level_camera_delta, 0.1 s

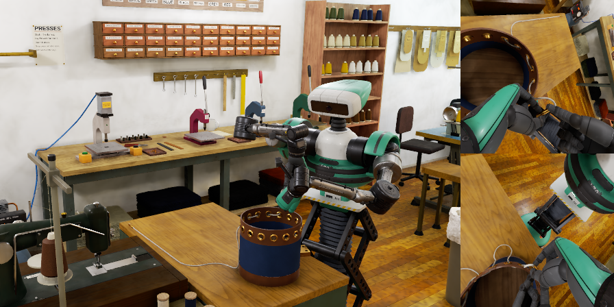R 220 583 1711, -31 87 -39, 44 50 75, 0, tips 15 37 124, 16 56 125, 7 45 63, -10 42 56, -22 41 51. L 232 601 1684, 37 29 89, 66 -75 -3, 2, tips 16 -35 124, 16 -58 125, 6 -45 63, -10 -43 56, -22 -42 51. Base. Camera 1708, 0 25 97, 100 -2 0

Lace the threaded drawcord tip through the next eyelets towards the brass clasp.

R500500500t501509497i501491497r500500500l500500500 L500500500500500500504t500503500i499496500m500500500r500501500l500500500 B500500500
